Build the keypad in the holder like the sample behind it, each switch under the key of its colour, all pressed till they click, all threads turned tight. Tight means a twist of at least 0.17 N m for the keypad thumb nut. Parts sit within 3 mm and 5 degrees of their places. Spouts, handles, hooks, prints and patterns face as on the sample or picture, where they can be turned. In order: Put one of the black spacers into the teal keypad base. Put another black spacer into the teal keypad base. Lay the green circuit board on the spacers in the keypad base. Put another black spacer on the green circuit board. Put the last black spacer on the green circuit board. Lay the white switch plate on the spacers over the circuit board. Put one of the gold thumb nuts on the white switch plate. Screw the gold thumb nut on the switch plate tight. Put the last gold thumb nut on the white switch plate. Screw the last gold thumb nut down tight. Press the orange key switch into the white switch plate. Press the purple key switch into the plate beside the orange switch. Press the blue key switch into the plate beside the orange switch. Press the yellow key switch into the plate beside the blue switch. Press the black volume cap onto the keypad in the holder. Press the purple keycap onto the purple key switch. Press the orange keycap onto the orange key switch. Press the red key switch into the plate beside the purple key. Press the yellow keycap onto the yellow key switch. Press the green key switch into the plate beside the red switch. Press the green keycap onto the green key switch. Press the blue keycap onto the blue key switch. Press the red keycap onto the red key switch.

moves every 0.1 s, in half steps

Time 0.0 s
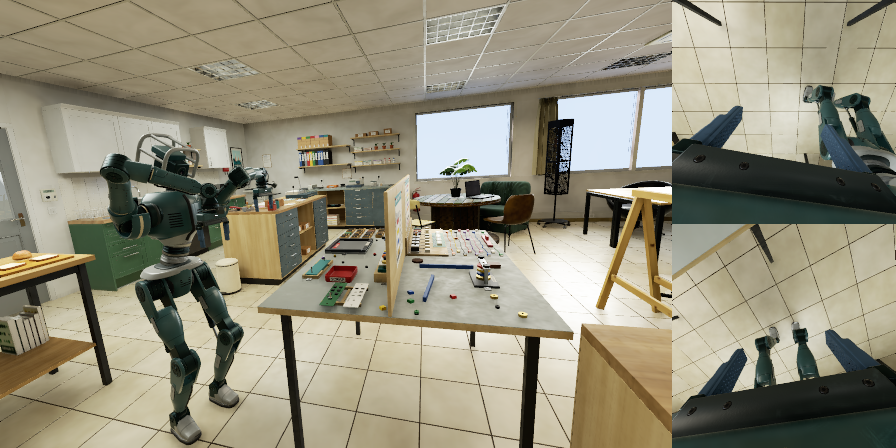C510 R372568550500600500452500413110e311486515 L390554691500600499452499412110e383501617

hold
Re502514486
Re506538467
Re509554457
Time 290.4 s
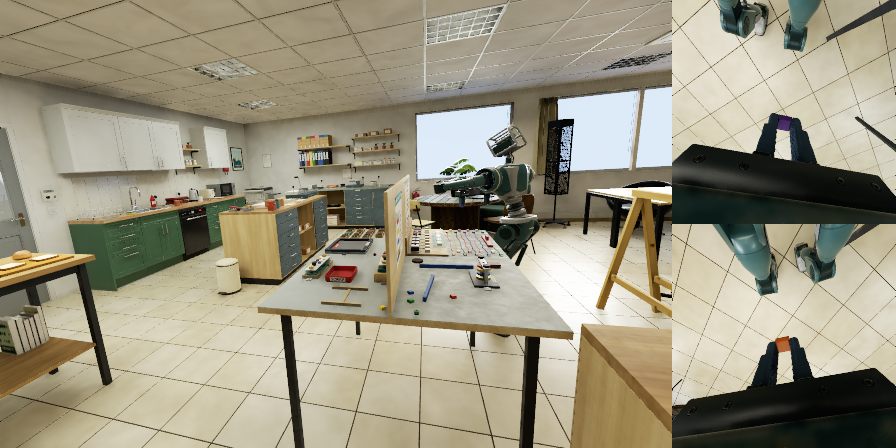C510 R804594863500600499414500449018e853547920 L751593854500600500414500450018e691548810

hold
B502500501
B506501503
B511503505
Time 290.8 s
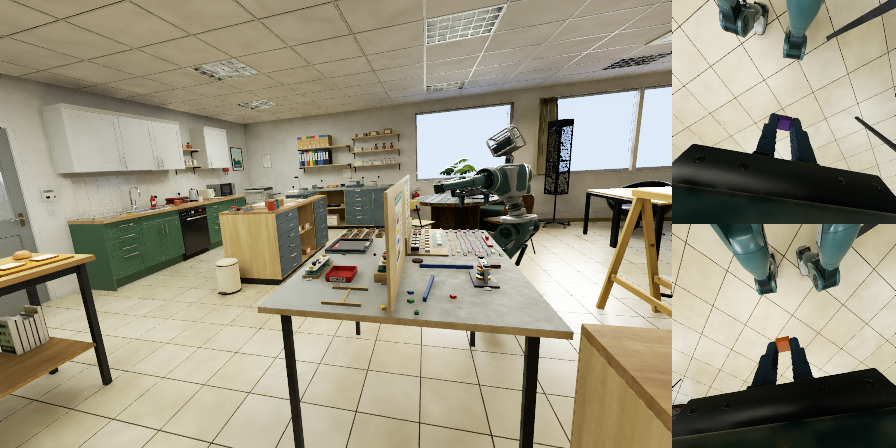C510 R803594863500600499414500448018e852547921 L751593855500600500414500450018e690548810

B516504507
B521504510
B526505512
B531507514
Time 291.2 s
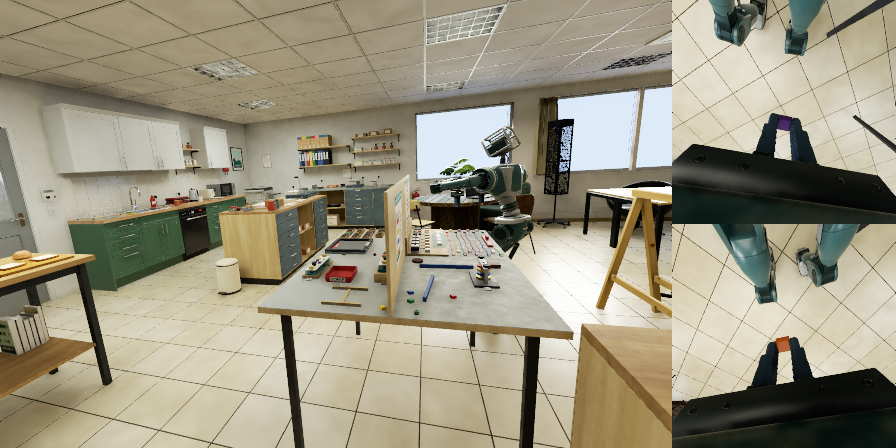C510 R795594870500600499416500446018e843547927 L742593860500600500415500447018e684548813

B535508516
B539509519
B543510521
B547511522
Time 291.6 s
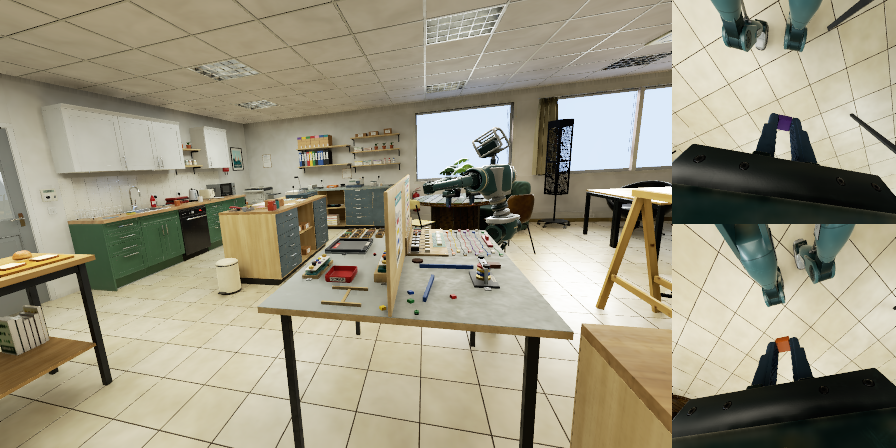C510 R779594881500600499419500441018e824547940 L727593868500600500418500442018e673548817

B550511523
B554512525
B557513527
B561515529
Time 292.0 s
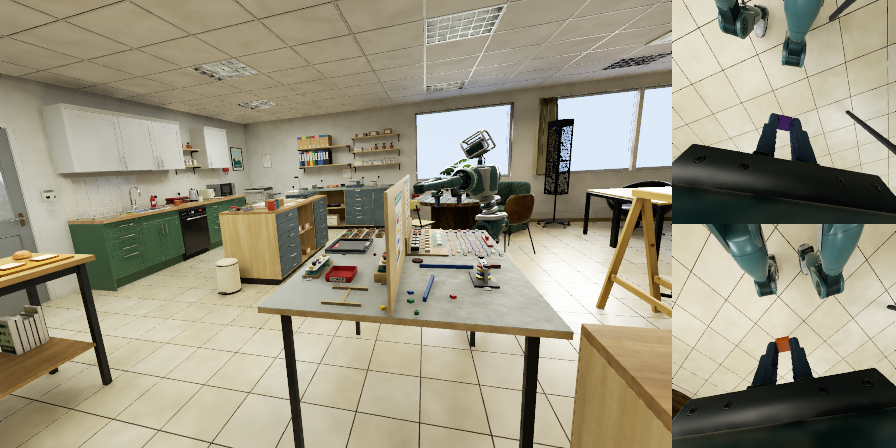C510 R756594894500600499424500435018e799547956 L706593878500600500423500436018e656548823

B564515530
B566516531
B569516532
B571517533
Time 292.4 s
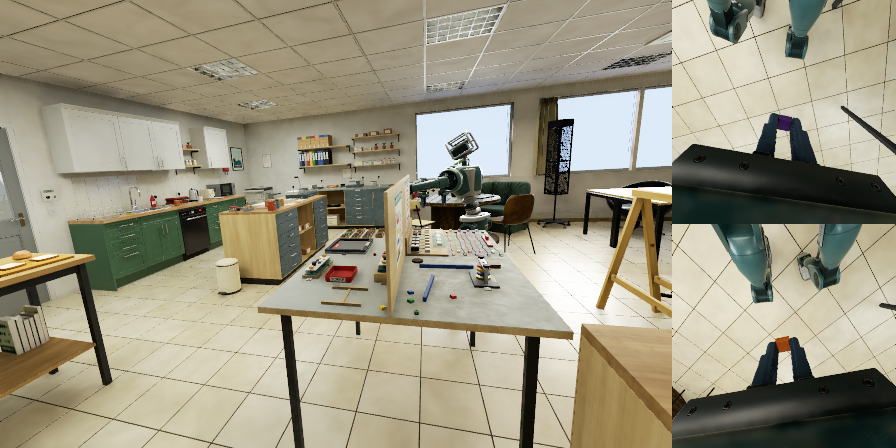C510 R732594907500600499429500429018e765547974 L682593886500600500428500430018e635548828

B572517534
B572518534
B574518535
B575518536
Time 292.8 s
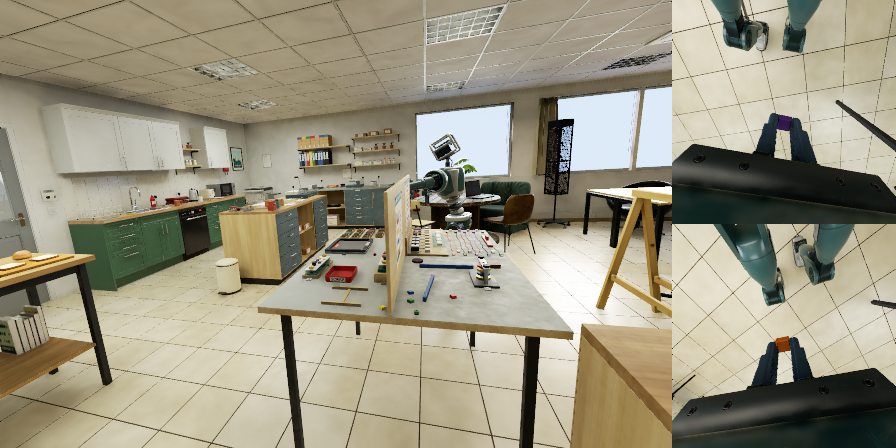C510 R694594921500600499438500422018e725547989 L648593895500600500437500423018e610548831

B575518536
B576518535
B576518535
B575518535
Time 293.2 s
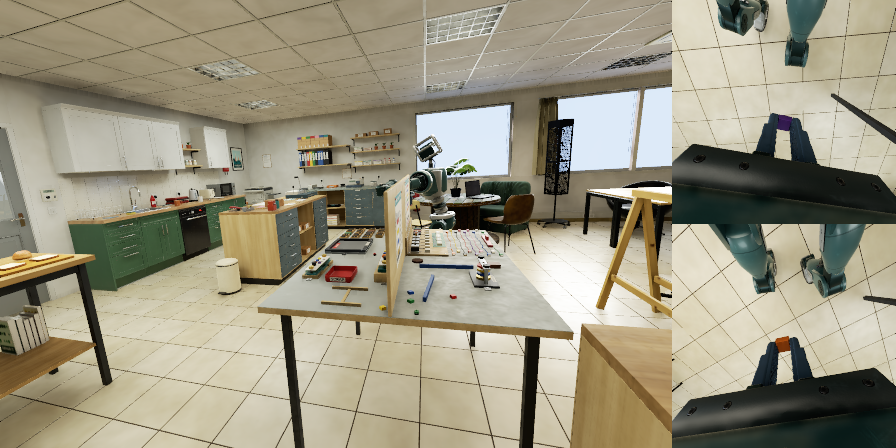C510 R660594930500600499446500416018e683547999 L616593899500600500445500416018e585548832

B575518536
B574518535
B573518534
B570517533
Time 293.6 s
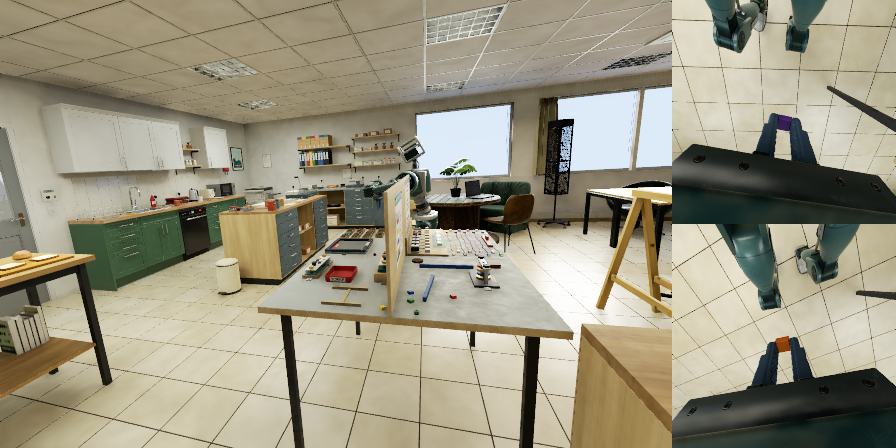C510 R625594935501600499455500411018e640547999 L584593900500600500454500411018e560548831

B568516532
B565515531
B564515530
B561514529
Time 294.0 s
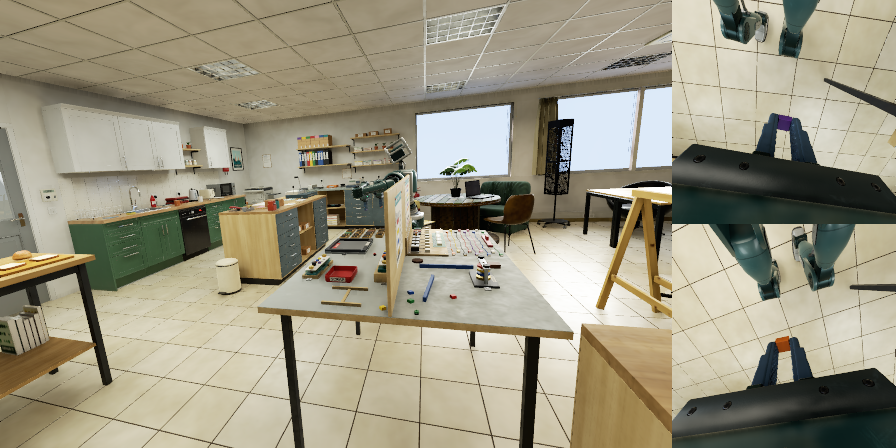C510 R594594937501600499463500407018e602547999 L557593899500600500462500408018e539548827

B558514527
B554513525
B551512524
B547510522
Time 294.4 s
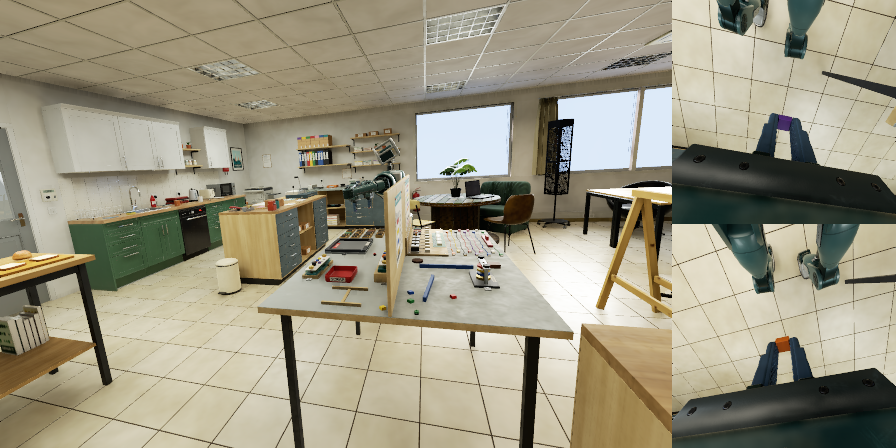C510 R568594936501600499470500405018e570547999 L534593895500600500469500405018e521548822

B543510521
B539509518
B535508516
B530506514
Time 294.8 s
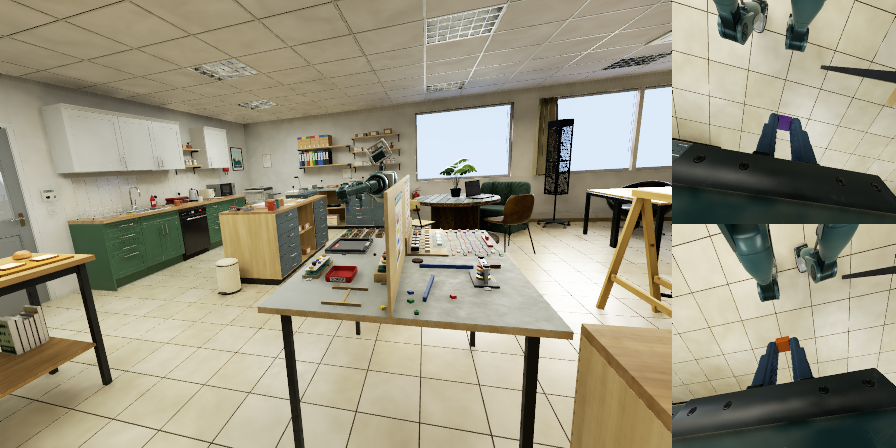C510 R550594935501600500475500403018e547547999 L518593892500600500474500403018e508548818

B526505512
B521504510
B516504508
B511503506
